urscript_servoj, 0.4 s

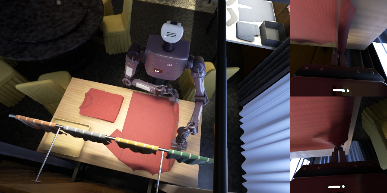R joints 11 12 -75 110 -43 -61 33, 165 190 889, 0 55 -84, -100 -1 0, 5. L joints 23 24 -15 89 -45 -63 64, 638 228 952, 58 1 -82, -1 100 0, 3. Torso joints 820. Base. Camera 881 -11 2265, -45 -6 -89, -22 98 4
servoj([0.1873, 0.2009, -1.3031, 1.9176, -0.7487, -1.0568, 0.5731]) # right
rq_move(244) # right
servoj([0.4073, 0.4223, -0.2676, 1.5547, -0.7922, -1.0969, 1.1122]) # left
rq_move(248) # left
set_torso([0.820])
set_base([0.000, 0.000, 0.0000])

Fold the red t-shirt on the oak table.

servoj([0.1604, 0.2497, -1.2575, 1.9951, -0.8094, -1.0567, 0.6011]) # right
rq_move(241) # right
servoj([0.4523, 0.3566, -0.2831, 1.5840, -0.8495, -1.2001, 1.1699]) # left
rq_move(242) # left
set_base([0.000, 0.000, 0.0001])
